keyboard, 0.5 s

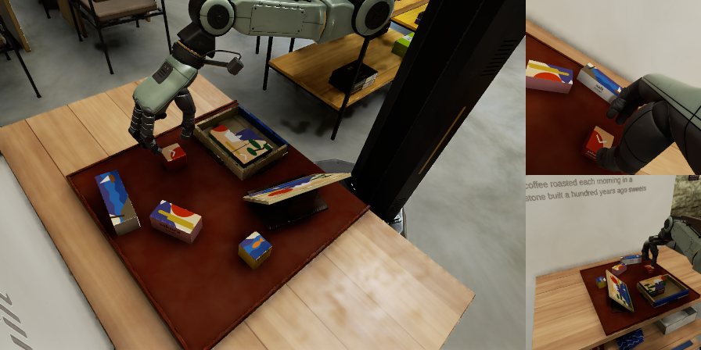R -146 499 522, 3 100 -5, -81 0 -59, 50, tips 19 22 149, 31 90 150, 9 91 150, -13 49 79. Base. Camera 591, 8 75 66, 99 -10 0

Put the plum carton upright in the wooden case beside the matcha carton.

> f7 i2 j2 x1
